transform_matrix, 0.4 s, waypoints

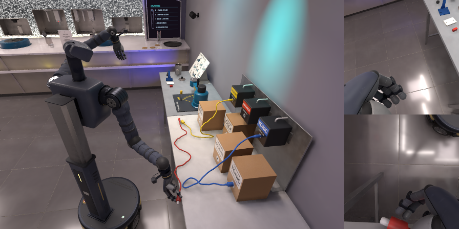R -111 -676 7, -18 -85 -50, 2 51 -86, 38, tips 15 20 125, 24 73 125, 6 74 126, -10 40 66, -21 39 59. L 600 58 513, -11 -47 -88, -70 -59 41, 44, tips 15 -17 124, 21 -76 126, 4 -77 125, -12 -77 121, -28 -79 109. Base. Camera -728 -886 1015, 77 31 -56, 37 -93 0
right matrix: -0.983 0.018 -0.181 -0.111 0.164 0.508 -0.846 -0.676 0.077 -0.861 -0.502 0.007; gripper: 0.038; thumb: 0.015 0.020 0.125; index: 0.024 0.073 0.125; middle: 0.006 0.074 0.126; ring: -0.010 0.040 0.066; little: -0.021 0.039 0.059
left matrix: 0.710 -0.695 -0.112 0.600 -0.654 -0.593 -0.469 0.058 0.260 0.407 -0.876 0.513; gripper: 0.044; thumb: 0.015 -0.017 0.124; index: 0.021 -0.076 0.126; middle: 0.004 -0.077 0.125; ring: -0.012 -0.077 0.121; little: -0.028 -0.079 0.109
base: 0.000 0.000 0.000

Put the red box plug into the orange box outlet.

right matrix: -0.983 0.017 -0.181 -0.111 0.165 0.508 -0.845 -0.679 0.078 -0.861 -0.503 0.006; gripper: 0.033; thumb: 0.015 0.025 0.125; index: 0.024 0.068 0.125; middle: 0.006 0.069 0.126; ring: -0.010 0.040 0.067; little: -0.022 0.040 0.059
left matrix: 0.710 -0.695 -0.112 0.601 -0.654 -0.593 -0.469 0.059 0.259 0.407 -0.876 0.513; thumb: 0.015 -0.018 0.124; index: 0.021 -0.076 0.125
